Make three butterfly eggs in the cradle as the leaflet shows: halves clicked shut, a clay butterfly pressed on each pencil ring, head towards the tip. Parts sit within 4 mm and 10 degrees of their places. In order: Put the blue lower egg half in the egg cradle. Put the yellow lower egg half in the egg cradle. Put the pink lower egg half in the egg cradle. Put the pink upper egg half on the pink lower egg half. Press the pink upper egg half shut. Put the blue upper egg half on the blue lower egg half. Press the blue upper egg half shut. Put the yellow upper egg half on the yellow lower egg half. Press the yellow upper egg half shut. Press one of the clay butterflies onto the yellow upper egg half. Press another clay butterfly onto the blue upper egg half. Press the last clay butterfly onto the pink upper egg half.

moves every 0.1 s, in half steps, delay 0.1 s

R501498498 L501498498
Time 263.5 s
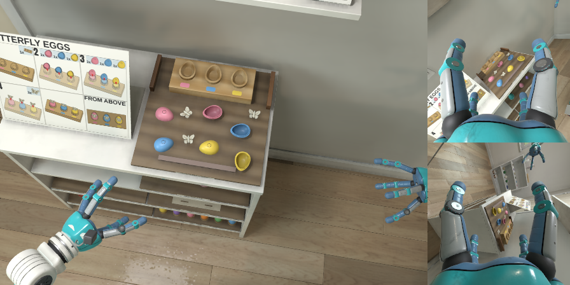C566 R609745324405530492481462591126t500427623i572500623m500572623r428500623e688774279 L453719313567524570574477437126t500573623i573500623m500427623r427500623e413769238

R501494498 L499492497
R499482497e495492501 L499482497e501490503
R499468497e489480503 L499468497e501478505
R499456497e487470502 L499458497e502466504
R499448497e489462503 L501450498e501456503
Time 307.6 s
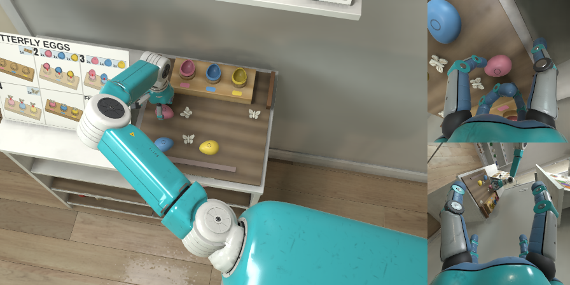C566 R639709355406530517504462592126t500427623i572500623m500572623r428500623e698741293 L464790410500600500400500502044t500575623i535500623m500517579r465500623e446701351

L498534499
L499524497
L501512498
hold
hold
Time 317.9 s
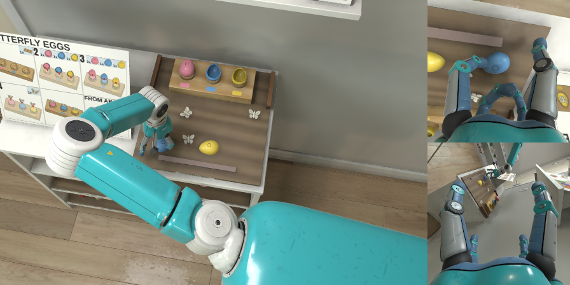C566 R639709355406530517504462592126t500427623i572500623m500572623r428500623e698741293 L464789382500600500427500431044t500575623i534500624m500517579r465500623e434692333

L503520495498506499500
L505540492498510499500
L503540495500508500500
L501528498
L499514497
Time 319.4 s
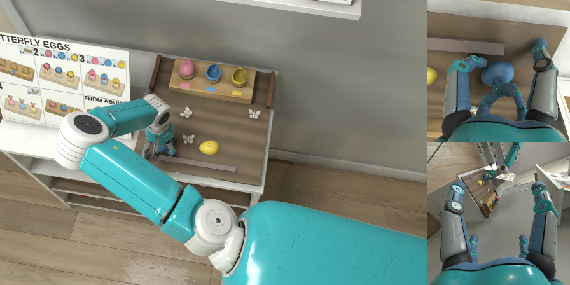C566 R639709354406530517504462592126t500427623i572500623m500572623r428500623e698741293 L465797381500600500424500435044t500575623i534500623m500517579r465500623e436695337

Li493500502
Li491500500r507500501
Li490500499
Li490500498
Li490500498
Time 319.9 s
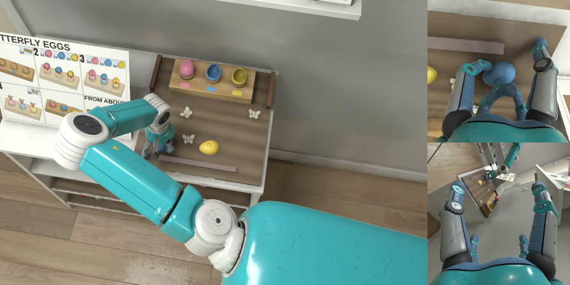C566 R639709354406530517504462592126t500427623i572500623m500572623r428500623e698741293 L465797381499600501424500435044t500575623i523500624m500517579r467500625e436694337

Li488500497
Li487500496
Li486500494
Li485500494
Li486500494
L498502499i486500494
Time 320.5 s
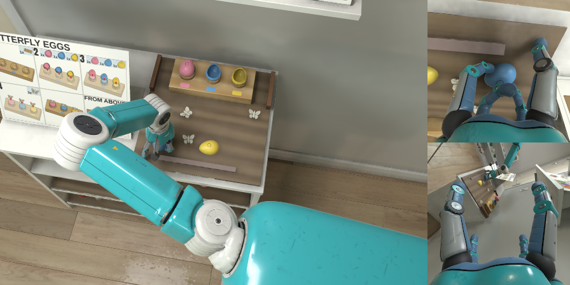C566 R639709354406530517504462592126t500427623i572500623m500572623r428500623e698741293 L465797381499600500424500435044t500575623i519500624m500517579r466500625e436694337

L498494499i487500494
L497484501i488500494
L499468502i490500495
L500456500
L501468498
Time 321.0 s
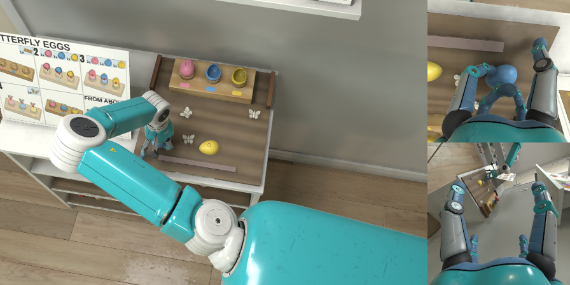C566 R639709355406530517504462592126t500427623i572500623m500572623r428500623e698741293 L465791381500600500424500435044t500575623i516500622m500517579r463500626e435693334

L499488497
hold
hold
L509476512500492500500
L521456530500484500500
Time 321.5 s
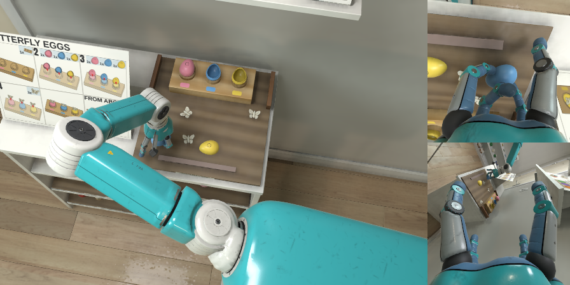C566 R639709355406530517504462592126t500427623i572500623m500572623r428500623e698741293 L465790381500600500424500435044t500575623i516500622m500517579r463500626e434692333

L540450553500470500500
L554458572500456500500e543490560
L565466585500450500500
L568472592499448502500
L568480592499446502500
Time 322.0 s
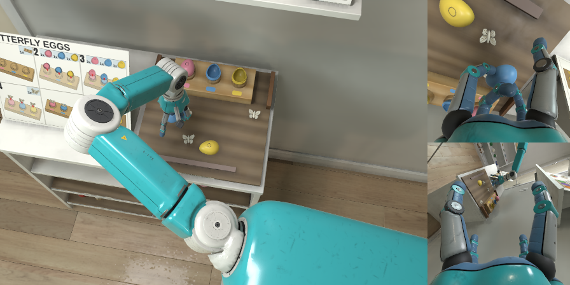C566 R639709355406530517505462592126t500427623i572500623m500572623r428500623e698741293 L480778402500600499456499410044t500575623i516500622m500517579r463500626e446690349

L568482592500446500500
L569488590502446501500
L569492590502444501500e591518562
L567496589500446500500e601526558
L564498587500448500500
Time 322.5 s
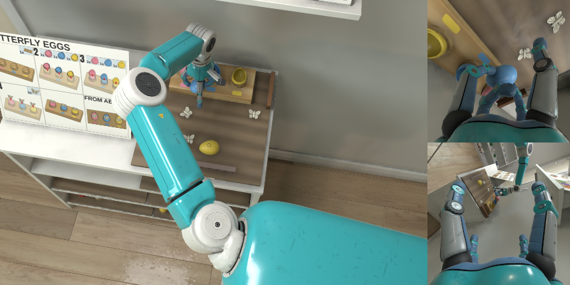C566 R639709355406530517505462592126t500427623i572500623m500572623r428500623e698741293 L498776427500600499506499400044t500575623i516500622m500517579r463500626e470696366

L553508570502458501500
L538512552502468501500
L518508528502482501500
L506500509
L497496501503500499500
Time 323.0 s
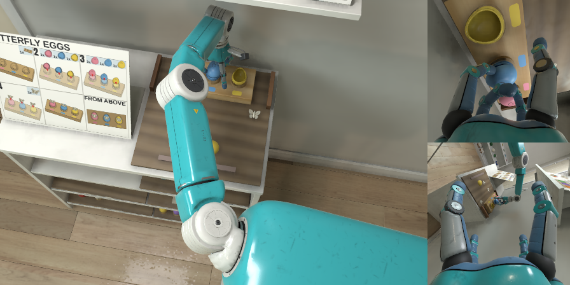C566 R639709355406530517505462592126t500427623i572500623m500572623r428500623e698741293 L507778439500600499531499405044t500575623i516500622m500517579r463500627e487705373

L498496499
L498498499502502501500
L500502500504508509500
L500508500507514519500
L501510498506512518500
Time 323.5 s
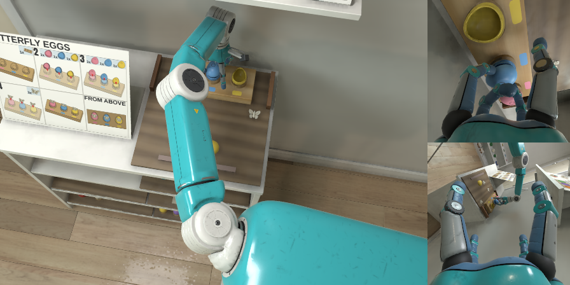C566 R639709355406530517504462592126t500427623i572500623m500572623r428500623e698741293 L507778439496600502527503404044t500575623i516500622m500517579r462500627e487705373

L501510498503506511500
L499510497
L499512497
hold
hold
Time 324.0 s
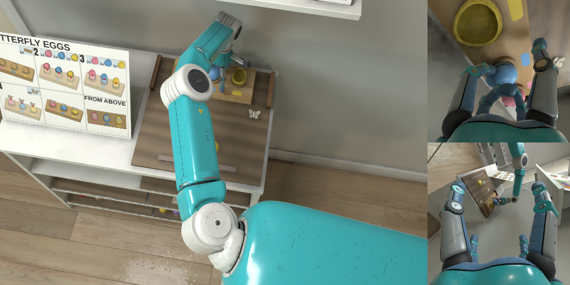C566 R639709355406530517504462592126t500427623i572500623m500572623r428500623e698741293 L507782439489599504522506403044t500575623i516500622m500517579r462500627e489706373

hold
Li508500500r493500500
Li507500499r488500500
Li507500499r486500499
Li508500500r493500499
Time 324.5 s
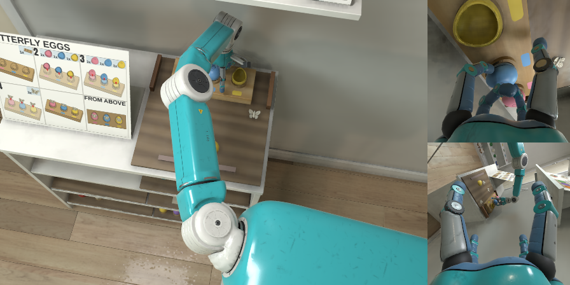C566 R639709355406530517504462592126t500427623i572500623m500572623r428500623e698741293 L507782439489599504522506403044t500575623i521500621m500517579r455500627e489706373

Li511500501r501500498
Li512500502
Li508500501r503500498
Lr502500498
hold
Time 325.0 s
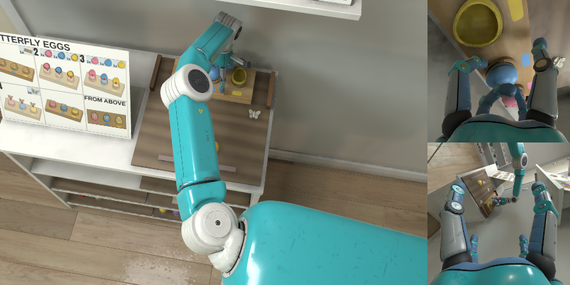C566 R639709355406530517504462592126t500427623i572500623m500572623r428500623e698741293 L507782439489599504522506403044t500575623i534500623m500517579r455500624e489706373

hold
L494482499
L488468497
L470460495
L454462495e467468489
L454480495
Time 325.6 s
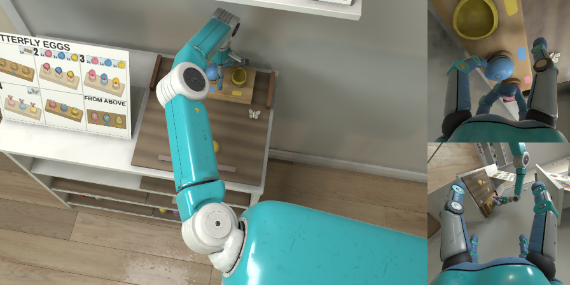C566 R639709355406530517504462592126t500427623i572500623m500572623r428500623e698741293 L502776439489599504522506403044t500575623i534500623m500517579r455500623e484701372

L467498496
L483514497
L494518499
L498522496i501500501
L496526495i502500503
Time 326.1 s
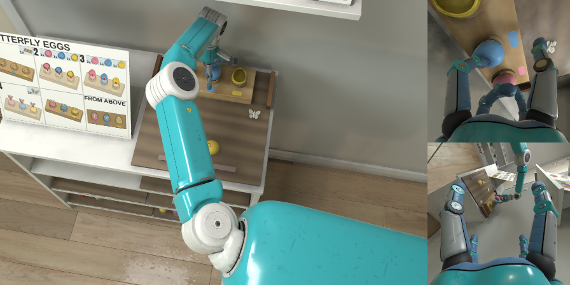C566 R639709354406530517504462592126t500427623i572500623m500572623r428500623e698741293 L497776438489599504522506403044t500575623i533500622m500517579r455500623e481701371

L495526497i501500503
L493524496498500503500i501500503
L490522496i502500503
Li504500503
L489518495i505500503
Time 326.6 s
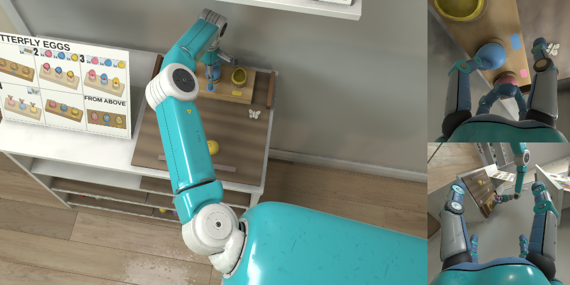C566 R639709354406530517505462592126t500427623i572500623m500572623r428500623e698741293 L498777438491599505522507403044t500575623i530500620m500517579r455500623e481702371

L489500495i506500503
L490482494497502505500i506500503
L497476482493514503500i506500503
L505476465486526500500
L507482450479538499500i500500501
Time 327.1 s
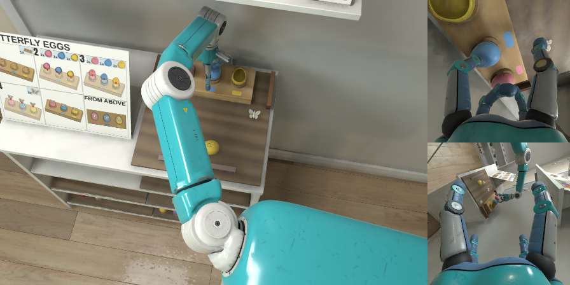C566 R639709355406530517504462592126t500427623i572500623m500572623r428500623e698741293 L497774436490599502515503401044t500575623i537500624m500517579r455500623e479699370

L508490441475548499500i498500499e488482493
L508494434473552502500
L510496431472552504500i498500499
L510500431471552505500
L507504432471552508500
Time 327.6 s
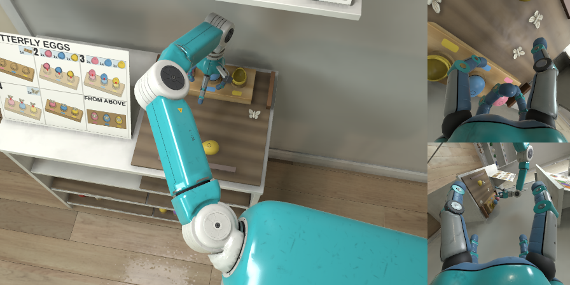C566 R639709355406530517504462592126t500427623i572500623m500572623r428500623e698741293 L499773417483597481467477409044t500575623i535500623m500517579r455500623e476695369

L510504431473552509500
L510506431474552512500e514494504
L511508429476552516500e522494507
L513512430478552517500e525494506
L512516427478552520500
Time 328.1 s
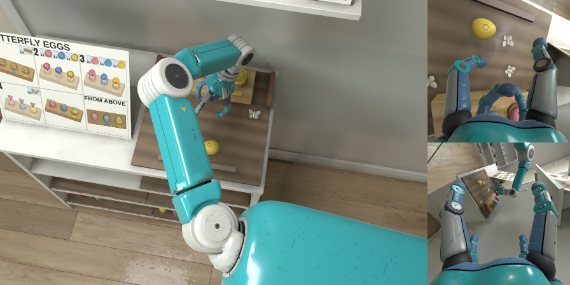C566 R639709355406530517504462592126t500427623i572500623m500572623r428500623e698741293 L502776398460587473434452442044t500575623i535500623m500517579r455500623e480693369

L511518429479552522500
L511524429484550523500
L511530434486546522500
L507536448489536517500
L504540463493524512500
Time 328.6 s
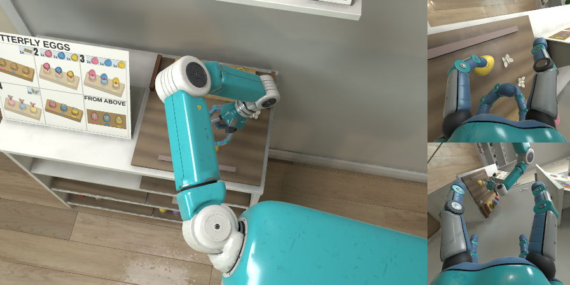C566 R639709355406530517504462592126t500427623i572500623m500572623r428500623e698741293 L505784382434573484429432482044t500575623i535500623m500517579r455500623e490697372

L503526480496512507500
hold
hold
hold
Lr510500500
hold
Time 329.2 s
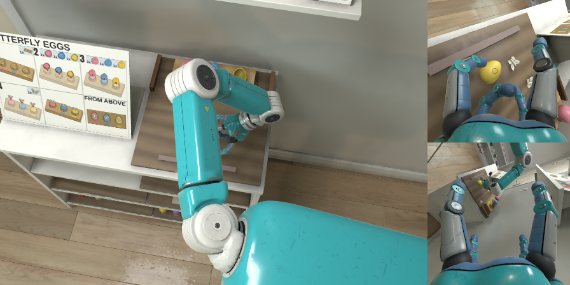C566 R639709355406530517504462592126t500427623i572500623m500572623r428500623e698741293 L505787380431571486431429487044t500575623i535500623m500517579r455500623e492700373

hold
hold
hold
L499498497
hold
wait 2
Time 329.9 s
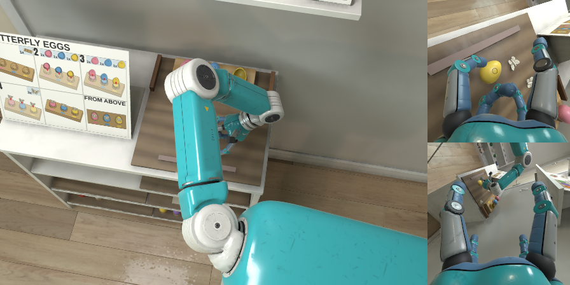C566 R639709355406530517504462592126t500427623i572500623m500572623r428500623e698741293 L505787379431571486431429487044t500575623i535500623m500517579r465500623e492700373

L493526496502498501500e508514503
L490550494502496501500
L492548495500496500500
L497530498
L499514497
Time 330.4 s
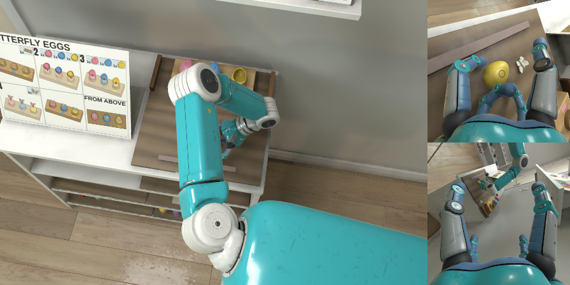C566 R639709355406530517504462592126t500427623i572500623m500572623r428500623e698741293 L503797379431571485431429485044t500575623i535500623m500517579r465500623e494706374

hold
L500498500
Lr501500500
Li492500500r499500500
Li492500501r509500500
Li492500501r507500502
Li491500500r506500502
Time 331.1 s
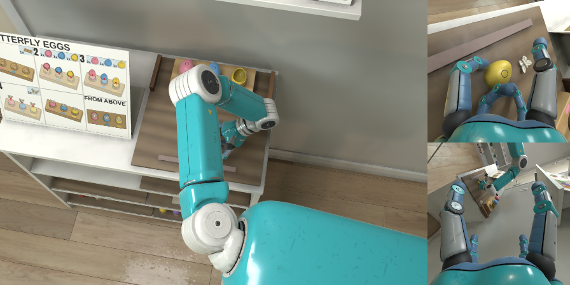C566 R639709355406530517504462592126t500427623i572500623m500572623r428500623e698741293 L503797379431571485431429485044t500575623i529500624m500517579r468500623e494706374

L499498497i490500499
hold
Li489500498
Li489500498
Li488500497
Li486500495
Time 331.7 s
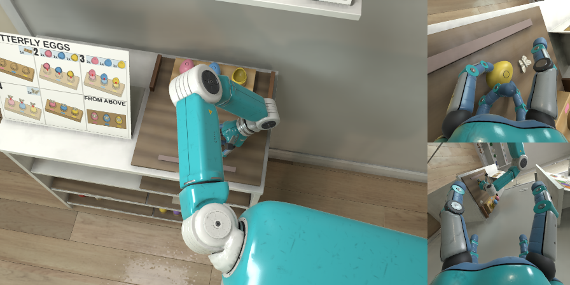C566 R639709354406530517504462592126t500427623i572500623m500572623r428500623e698741293 L504797379431571485431429484044t500575623i520500625m500517579r468500625e494706374

Li486500494
hold
Li489500495
Li491500495
L497492501i493500496
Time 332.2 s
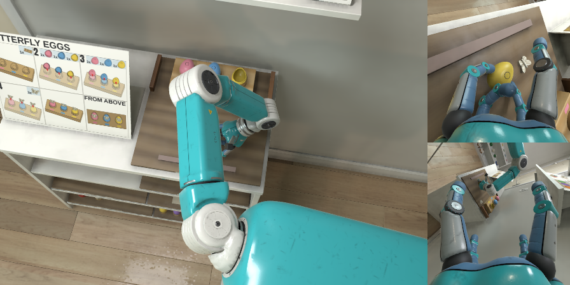C566 R639709354406530517504462592126t500427623i572500623m500572623r428500623e698741293 L504797379431571485431429484044t500575623i518500624m500517579r467500626e494706374

L497480501i494500496
L498466499i501500500
L499458497i503500501
L498468499i503500502
Li500500501
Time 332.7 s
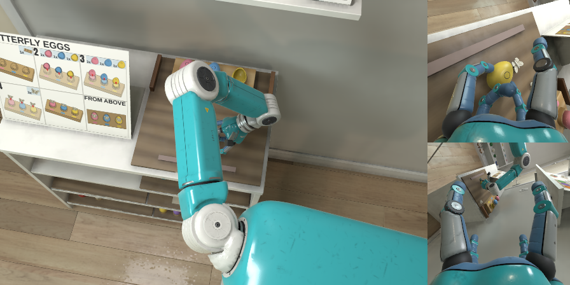C566 R639709354406530517504462592126t500427623i572500623m500572623r428500623e698741293 L503790379431571485431429485044t500575623i521500624m500517579r467500626e492702373

Li496500500
Li492500498r504500500
L500494500500502500500
L504478509500512500500
L510460522500524500500
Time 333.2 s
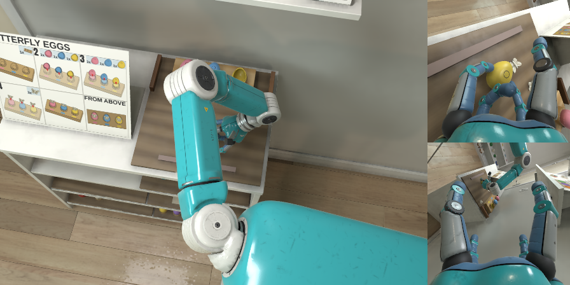C566 R639709355406530517504462592126t500427623i572500623m500572623r428500623e698741293 L504788380430571487430429487044t500575623i520500625m500517579r467500627e492700373

L516458536500540500500e517464496
L520464548501554498500
L523470554501560498500
L523476557500562500500
L523482557502564501500
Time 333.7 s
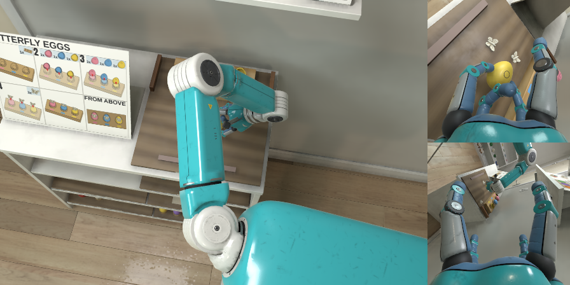C566 R639709355406530517504462592126t500427623i572500623m500572623r428500623e698741293 L509780394433571520432429521044t500575623i520500625m500517579r467500627e495692372

L522484559503564499500e499476494
L521486558501562498500e493476493
L521486558501562498500
L521490558500562500500e464494494
L522490559500564500500e452502494
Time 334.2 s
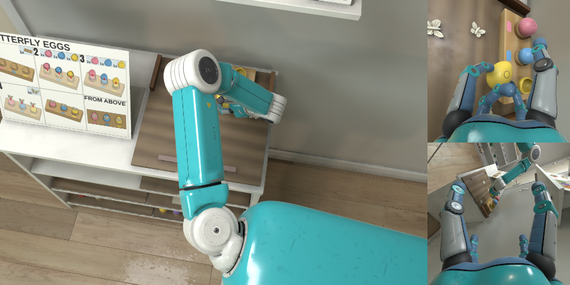C566 R639709355406530517504462592126t500427623i572500623m500572623r428500623e698741293 L515776411455571555456429555044t500575623i520500625m500517579r467500627e491687370

L520494559501564498500
L522494559501562498500e447508491
L521496560501562498500e443516490
L518500558501560498500
L514506549501552498500
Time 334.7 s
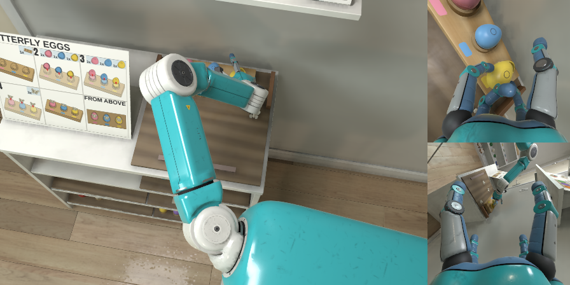C566 R639709355406530517504462592126t500427623i572500623m500572623r428500623e698741293 L522776428493571570493429570044t500575623i520500625m500517579r467500627e478689368

L512510538501540498500
L506506520500524500500
L501502506
L500496500
hold
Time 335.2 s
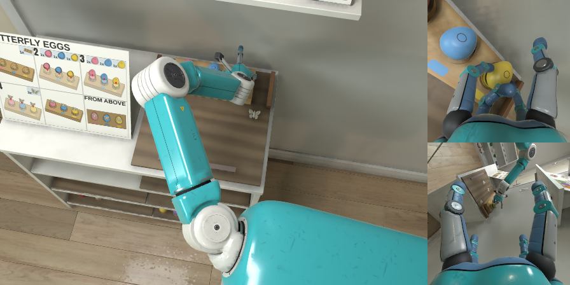C566 R639709355406530517504462592126t500427623i572500623m500572623r428500623e698741293 L524778433507571570508429570044t500575623i520500625m500517579r467500627e476691368

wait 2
L498506496
L496516495
L498516496
L499512497500502500500
hold
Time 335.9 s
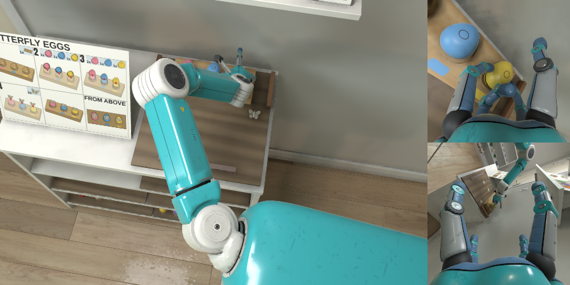C566 R639709355406530517504462592126t500427623i572500623m500572623r428500623e698741293 L523781433507571570507429570044t500575623i520500625m500517579r467500627e476693368

L499500497
hold
hold
Li509500500r495500500
Li507500499r492500500
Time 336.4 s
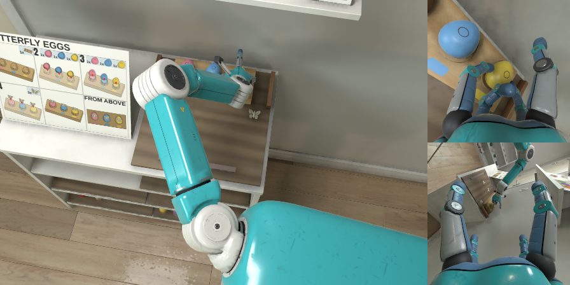C566 R639709355406530517504462592126t500427623i572500623m500572623r428500623e698741293 L523782433507571570508429570044t500575623i521500625m500517579r466500627e476694368

Li507500499r490500500
Li508500499r496500499
Li509500500r499500498
Li507500500r500500498
Lr501500498
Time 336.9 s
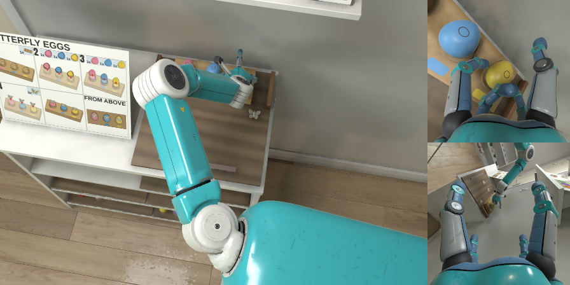C566 R639709355406530517504462592126t500427623i572500623m500572623r428500623e698741293 L523782433507571570508429570044t500575623i532500624m500517579r460500625e476694368

hold
hold
L503486499r500500499
L510476499
L528468501
L544470501
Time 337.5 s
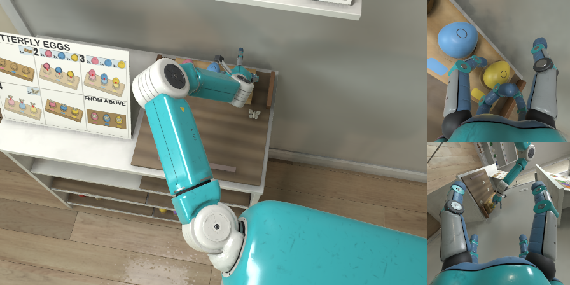C566 R639709355406530517504462592126t500427623i572500623m500572623r428500623e698741293 L525779433507571570508429570044t500575623i535500624m500517579r461500623e477691368

L546484502
L533502500
L517514499
L506520499
L500528496i500500499
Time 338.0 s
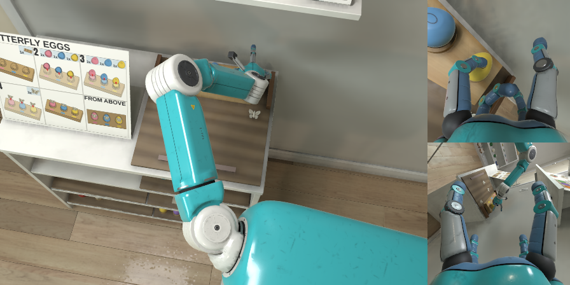C566 R639709355406530517504462592126t500427623i572500623m500572623r428500623e698741293 L533777434507570571508429570044t500575623i535500623m500517579r461500623e483691370

L499534497
L498534496i498500501
Li496500503
Li493500503
hold
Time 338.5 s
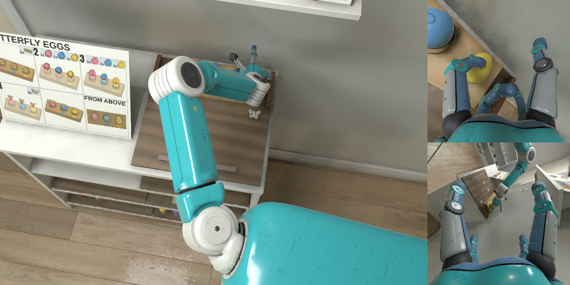C566 R639709354406530517504462592126t500427623i572500623m500572623r428500623e698741293 L533778434505569573509427568044t500575623i536500621m500517579r461500623e484693371

L500528496i493500502
L500508496i493500502
L497488493i493500502
L484480483493500493500i495500502
L464474471493498496500i500500501
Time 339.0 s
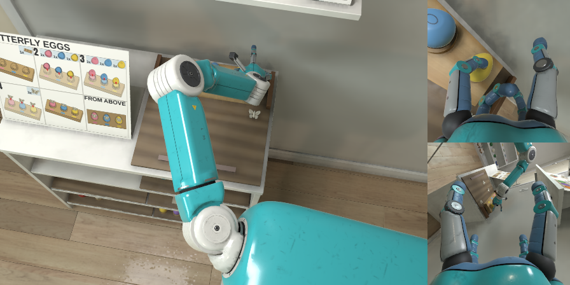C566 R639709355406530517504462592126t500427623i572500623m500572623r428500623e698741293 L533777433506571570509429570044t500575623i530500624m500517579r461500623e482690369

L442480452491498499500i504500499
L428490441490498501500i505500499e424486467
L420498436488498500500i504500499e417492460
L416502434488498500500e414500453
L417506432487498502500e414508449
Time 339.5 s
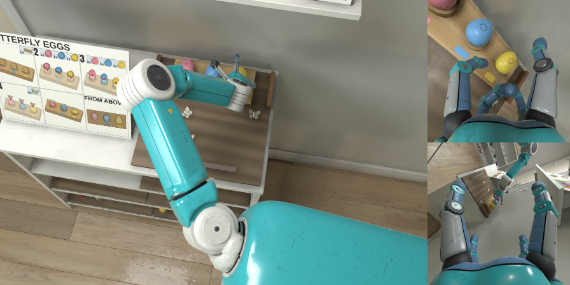C566 R639709355406530517504462592126t500427623i572500623m500572623r428500623e698741293 L516775419506577564507436577044t500575623i534500624m500517579r461500623e462686360

L419512433487498502500e419510445
L418516435487498502500e420514439
L420520436487498502500
L423526438488496500500
L432536443490496501500e449520445
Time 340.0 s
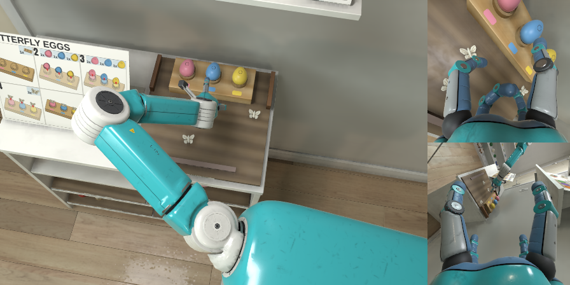C566 R639709355406530517504462592126t500427623i572500623m500572623r428500623e698741293 L496779402504583555506444583044t500575623i534500623m500517579r461500623e445689347

L449542457493498500500e469524467
L468542473496500500500
L486524489497500501500
hold
hold
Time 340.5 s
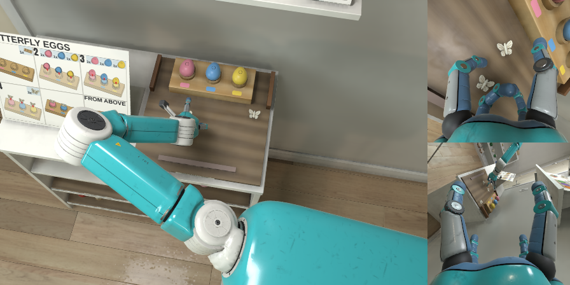C566 R639709355406530517504462592126t500427623i572500623m500572623r428500623e698741293 L484789392503586550505450586044t500575623i534500623m500517579r461500623e438693339

hold
Li493500502r509500501
Lr507500502
Li492500501r507500502
Li490500499r508500501
Li489500498r510500500
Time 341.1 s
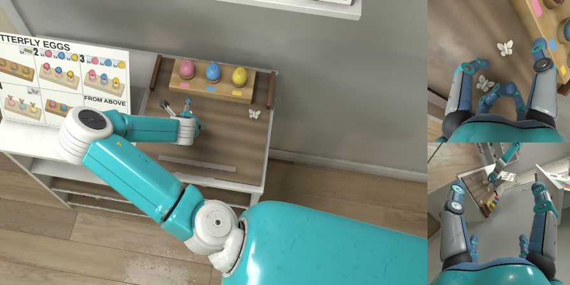C566 R639709355406530517504462592126t500427623i572500623m500572623r428500623e698741293 L484789393503586550505450586044t500575623i527500625m500517579r467500625e438693340

Li489500498r511500499
Lr511500499
Lr510500498
hold
hold
